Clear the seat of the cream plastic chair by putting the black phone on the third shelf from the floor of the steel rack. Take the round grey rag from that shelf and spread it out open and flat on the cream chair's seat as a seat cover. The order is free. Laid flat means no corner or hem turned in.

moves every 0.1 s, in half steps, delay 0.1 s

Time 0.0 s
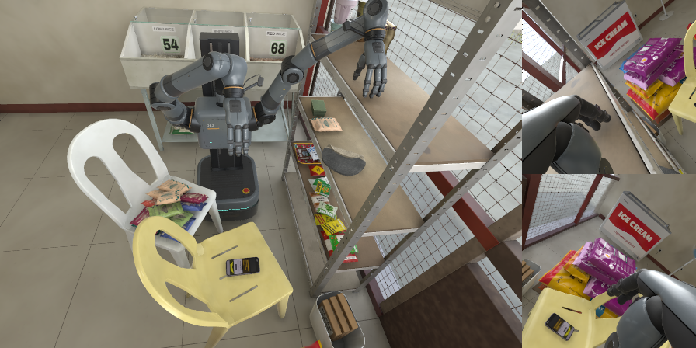C546 R493633410499600500515500401096t517487622i529606624m506607625r482607621e416627461 L596600455499600500486500599096t517513622i529394623m506393625r482393621e541614508

hold
R491500501 L498496495499500497500
R478500501 L498490484497500492500
R454500502 L494478467494498484500
R429500505 L491466449490496478500
R411500506 L487456434487496473500
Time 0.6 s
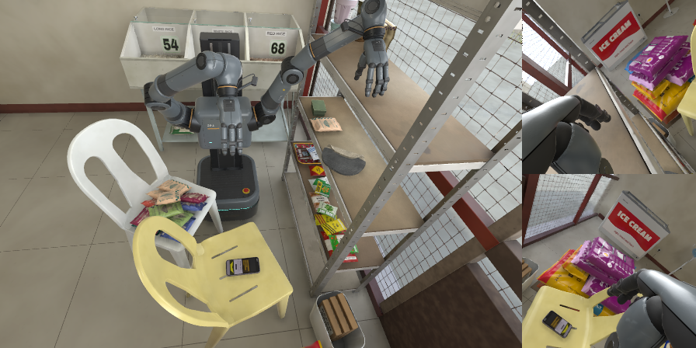C546 R482633411499600500514500401096t517487622i529606623m506607625r482607621e407627461 L595594446512599495485507599096t517513622i529394623m506393625r482393621e540615505

R402498506 L487456427486498470500
R402498506 L486458425485498470500
R402500506 L482460423483498469500
R399500507 L476462418484500467500e465496479
R397500507 L471464419484500467500e461494484
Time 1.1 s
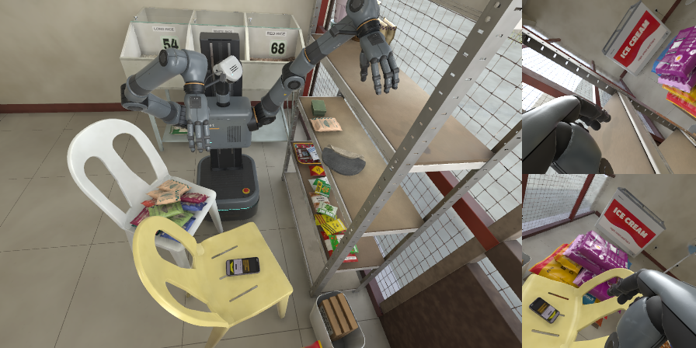C546 R458633412500600499515500401096t517487622i529606623m506607625r482607621e384632464 L592585427537591483488523597096t517513622i529394623m506393625r482393621e540617499

R399500507 L467464419481500468500e453494482
R401500508 L463466417480502470500e444496479
R400500506 L456468419480502470500e440496477
R400498506 L454470420480504470500e443500476
R401498508 L449472420480504470500e445504477
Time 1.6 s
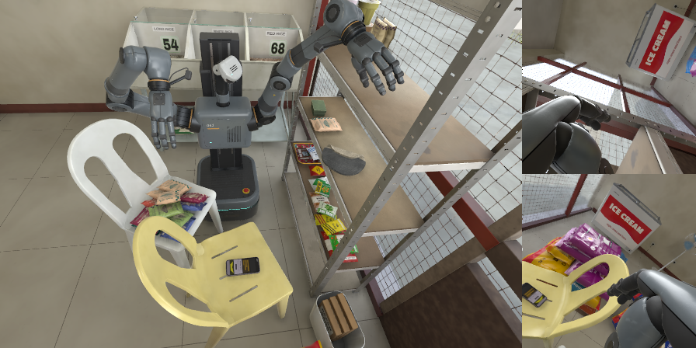C546 R430633414500600500514500401096t517487622i529606623m506607625r482607621e366639473 L582576404560573468498541591096t517513622i529394623m506393625r482393621e526616493

R401500508 L446474421479504472500
R404500507 L439478422480504474500
R409500505 L436480425480506474500
R427500504 L433482428480508474500
R451500503 L431486432480508476500
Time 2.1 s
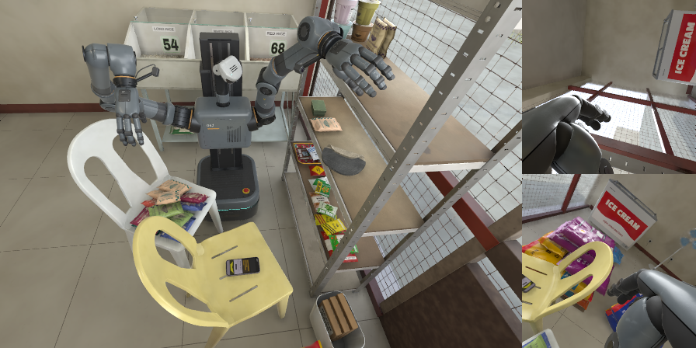C546 R406633415499600500514500401096t517487622i529606623m506607625r482607621e355646481 L566569383573550454514555582096t517513622i529394623m506393625r482393621e514619487

R473500502 L428490435478508480500
L424492438478508480500
L425494442480508481500e473514487
R502498501 L426496445481508483500e487510490
L440496457484506487500e495506491
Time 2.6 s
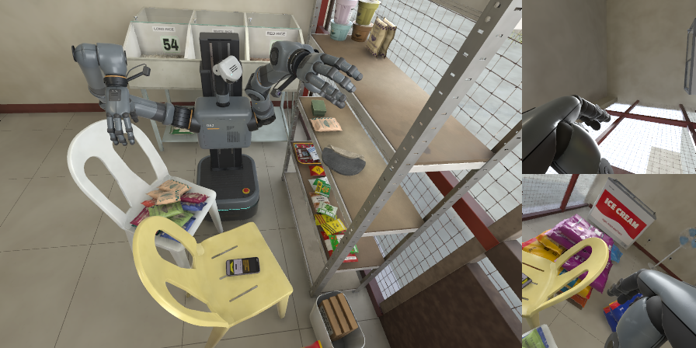C546 R403633416499600500514500401096t517487622i529606623m506607625r482607621e354647482 L546567366576527441530566569096t517513622i529394623m506393625r482393621e506623482

L457498473489506491500e499506493
L478498486493504495500e502504496
Le503502499
L500498500
hold
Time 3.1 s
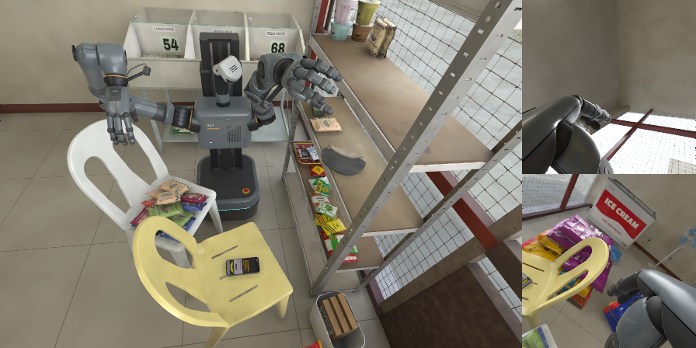C546 R403632416499600500514500401096t517487622i529606623m506607625r482607621e354647482 L540566362576520438535568564096t517513622i529394623m506393625r482393621e506624481

L500500500
L502500501
L510496502500496496500
L524492506498492490500
L537488509498488484500
L550480515497482477500
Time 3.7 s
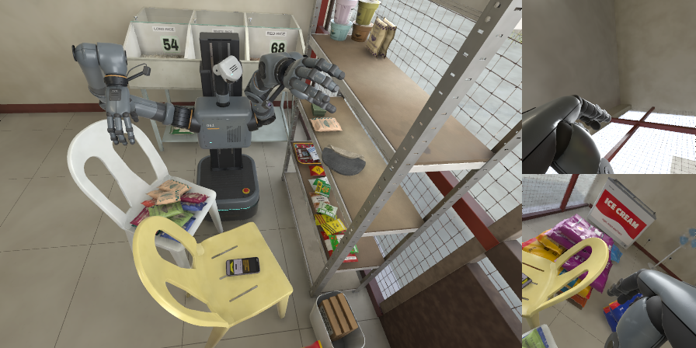C546 R403633416499600500514500401096t517487622i529606623m506607625r482607621e354647482 L543565363579515441536567565096t517513622i529394623m506393625r482393621e506624481

L561474519498476469500
L571470523498470462500
L579466529500464454500
L582464532502458444500
L580466536505452437500
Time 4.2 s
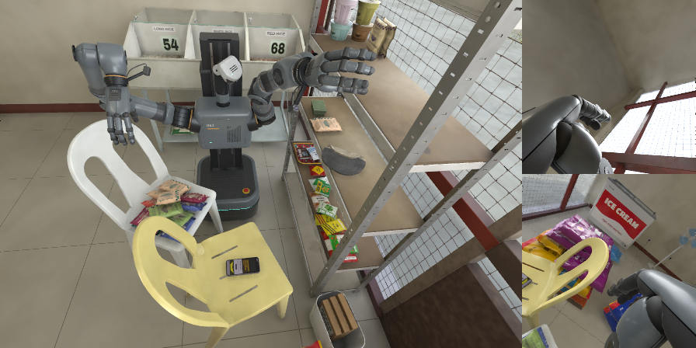C546 R403632416499600500514500401096t517487622i529606623m506607625r482607621e354647482 L565555371592479468538552576096t517513622i529394623m506393625r482393621e510626478

L575472534510446430500
L567478532517438423500
L554486527522434416500e511536463
L540496519529432410500e512540462
L529508512532428407500e513548458
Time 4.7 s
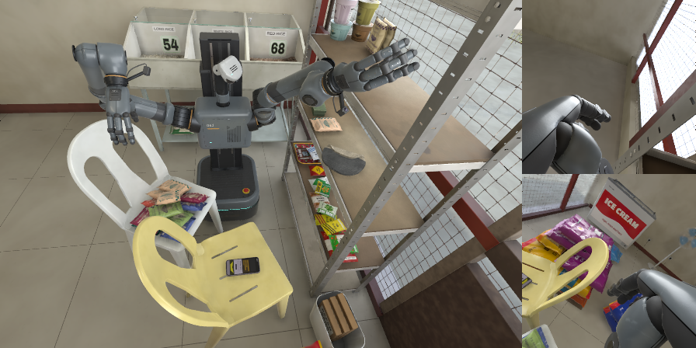C546 R403632416499600500514500401096t517487622i529606623m506607625r482607621e354647482 L580548380560420504513514598096t517513622i529394623m506393625r482393621e514634469

L511520500539428403500e517556455
L495532491541430402500e516562457
L478546480545430399500e516568457
L463558469545436399500e516572461
L450574459547442398500e519576465
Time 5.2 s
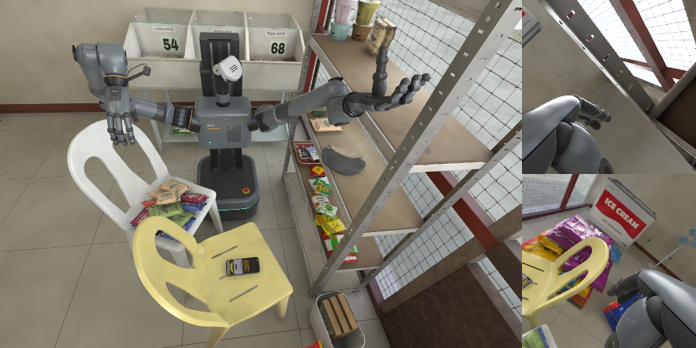C546 R403632416499600500514500401096t517487622i529606623m506607625r482607621e354646482 L576555377482403482455492589096t517513622i529394623m506393625r482393621e518651458

L440592451549448399500e520580467
L431610443548456401500e521584472
L425628440549468405500e520586478
L421648441550476408500e523590481
L421660445550484412500e522590490
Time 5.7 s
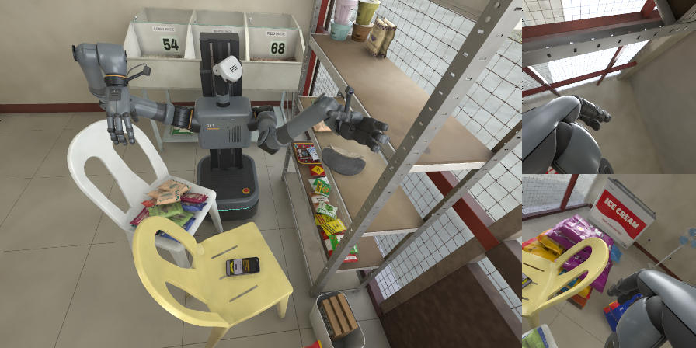C546 R403632416499600500514500401096t517487622i529606623m506607625r482607621e354647482 L557587361435468431425515564096t517513622i529394623m506393625r482393621e523674451

L419676451551492415500e524590495
L419688460551498420500e522586500
L424696470552504424500e519582506
L429698483549508430500e517582511
L435694499547510435500e515578515
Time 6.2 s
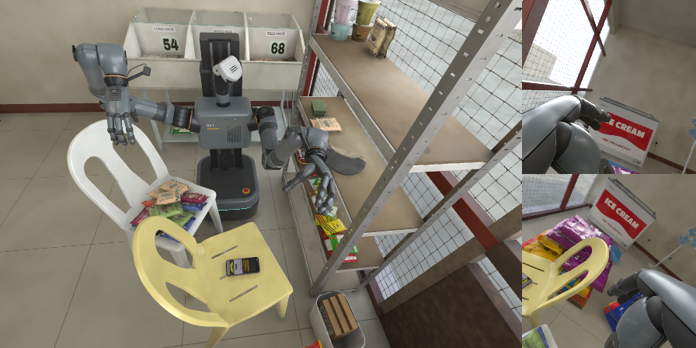C546 R403632416499600500514500401096t517487622i529606623m506607625r482607621e354647482 L536640350446551433443535574096t517513622i529394623m506393625r482393621e528698452

L440692509547514440500e514572519
L444682520547516446500e513564521
L453668530543516455500e512560523
L458656537540516461500e510554524
L464636539536516465500e508546523
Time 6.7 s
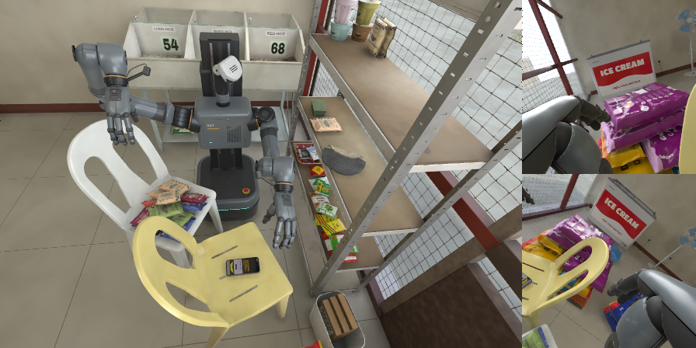C546 R403633416499600500514500401096t517487622i529606623m506607625r482607621e354647482 L522691356477592469469523592096t517513622i529394623m506393625r482393621e531716458

L468618541531516472500e507540520
L475600539529514477500e506532518
L482578533522510483500e505524515
L487560527516508487500
L490538518512506492500
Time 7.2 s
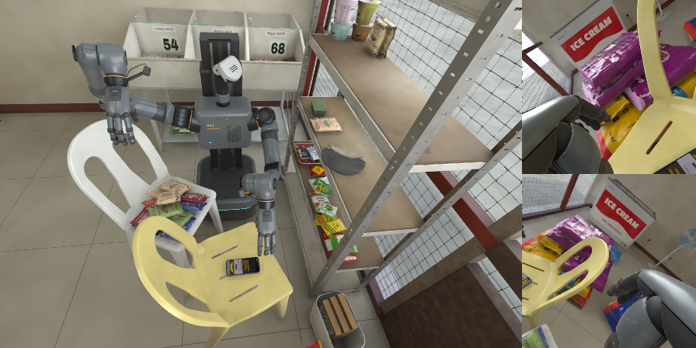C546 R403632416499600500514500401096t517487622i529606623m506607625r482607621e354646482 L515719367497600496484504599096t517513622i529394623m506393625r482393621e532725463

L494518508
L498506504503500499500
hold
hold
L493512495
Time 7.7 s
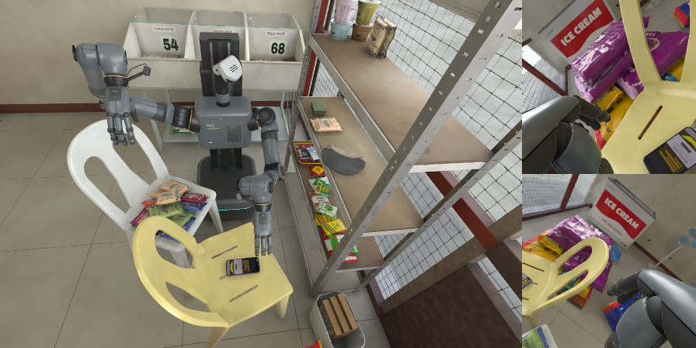C546 R403632416499600500514500401096t517487622i529606623m506607625r482607621e354646482 L514723369500600500486500599096t517513622i529394623m506393625r482393621e532726463

L486530492t500499500r500501500
L476558485i500501500m500501500
L465578479t500501500i500501500m500501500r500501500e506516511
L460592477t500500501i500501500r500501500e507514509
L463594476m500502500r500501500e494514508
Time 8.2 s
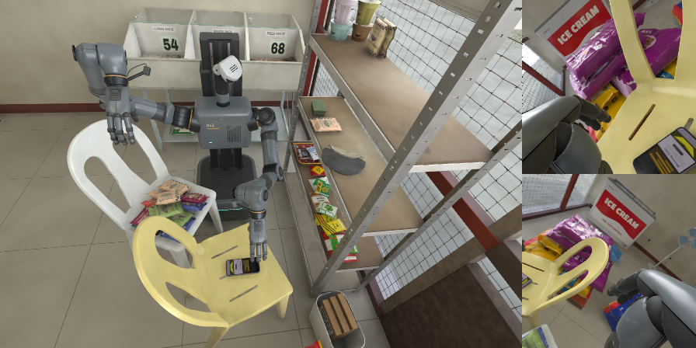C546 R403633416499600500514500401096t517487622i529606623m506607625r482607621e354647482 L507739365500600501486500599096t517513622i529395624m506394625r482394621e531729465

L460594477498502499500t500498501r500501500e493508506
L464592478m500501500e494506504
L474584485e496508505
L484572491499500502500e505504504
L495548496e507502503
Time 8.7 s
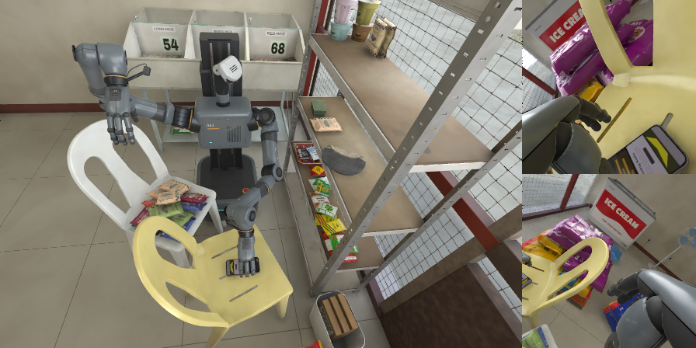C546 R403633416499600500514500401096t517487622i529606623m506607625r482607621e354647482 L499761360501600500486500599096t517511623i529396624m506395625r482395621e530731466

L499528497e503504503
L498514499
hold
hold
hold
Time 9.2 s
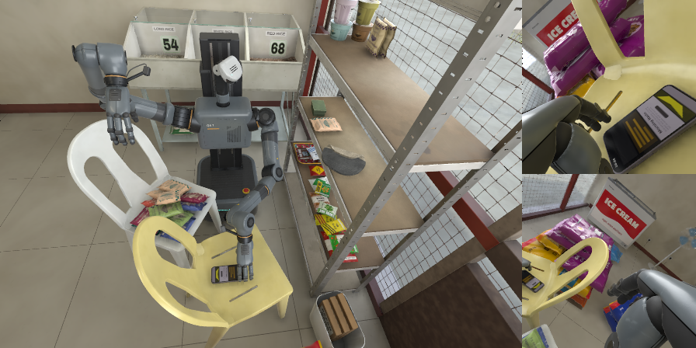C546 R403632416499600500514500401096t517487622i529606623m506607625r482607621e354647482 L499767360500600500486500599096t517511623i529396624m506395625r482395621e530731466

hold
L493500497
L483500493
L468500484e481478483
L457500478e478466475
L453498474e465466474
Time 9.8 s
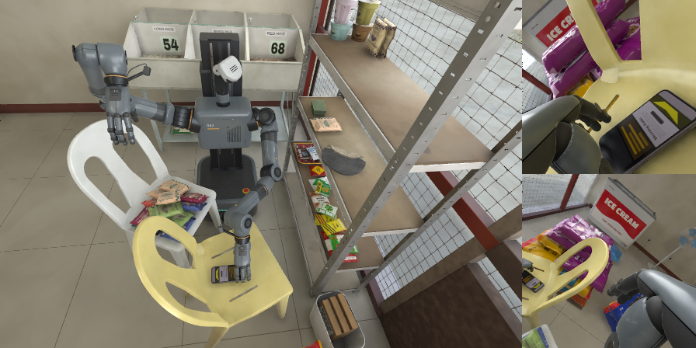C546 R403632416499600500514500401096t517487622i529606623m506607625r482607621e354647482 L494767357500600500486500599096t517511623i529396624m506395625r482395621e526727463

L452500475e457470480
L462498482
L477498488
hold
L498500499
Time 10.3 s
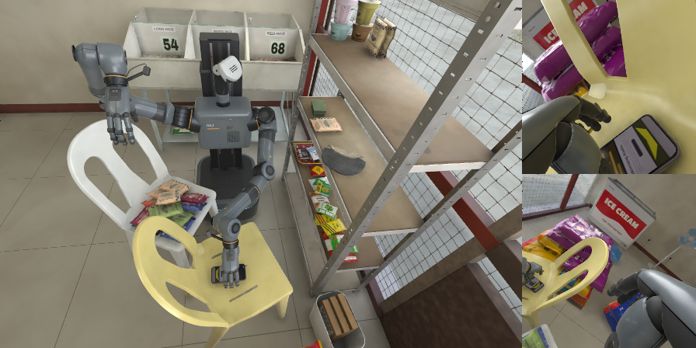C546 R403632416499600500514500401096t517487622i529606623m506607625r482607621e354647482 L484767352500600500486500599096t517511623i529396624m506395625r482395621e518721459

hold
hold
L500502500
L500506500
L500510500500498500500
L500510500
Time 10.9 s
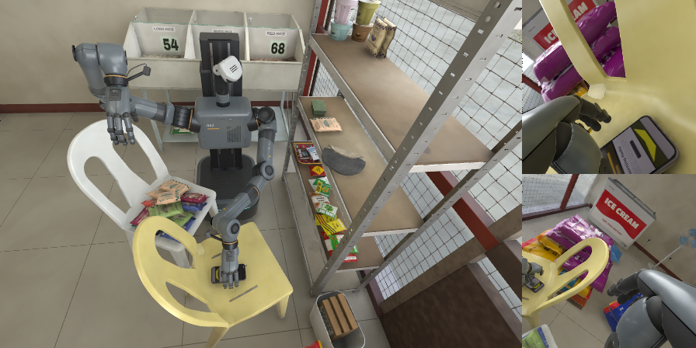C546 R403632416499600500514500401096t517487622i529606623m506607625r482607621e354647482 L484768352500600500486500599096t517511623i529396624m506395625r482395621e518721459

L500510500
L499510502500498500500
L499510502
L502510501
L503512499
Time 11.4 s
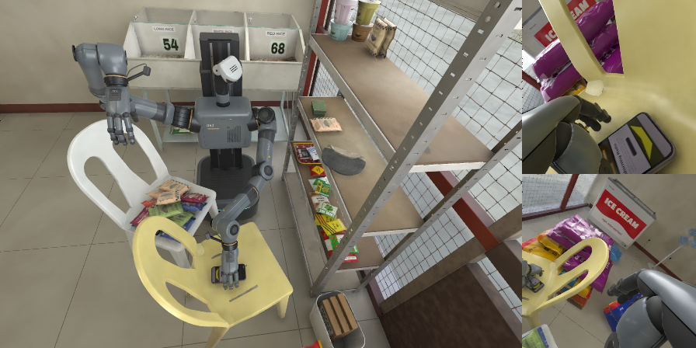C546 R403633416499600500514500401096t517487622i529606623m506607625r482607621e354647482 L484771353500600500485500599096t517511623i529396624m506395625r482395621e517722460

L500512500
L500510500
L502500501
hold
hold
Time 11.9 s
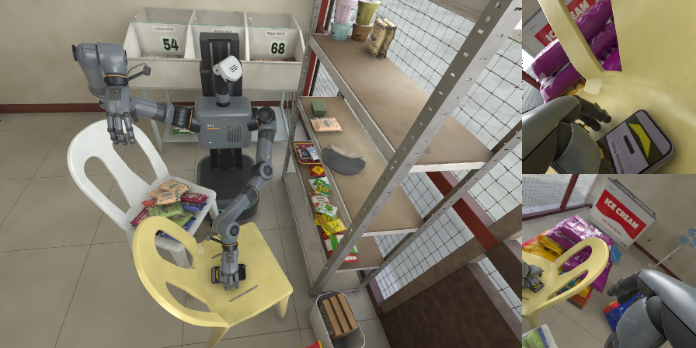C546 R403632416499600500514500401096t517487622i529606623m506607625r482607621e354647482 L484772353500600500485500599096t517511623i529396624m506395624r482395621e517722460

L500500500
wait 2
Lt500493501i499507501m500504500r500504500
Lt500487501i499513501m500510500r501509500
Lt500486500i499514500m500512500r501512500
Lt500489500i499512500m500512500r501512500
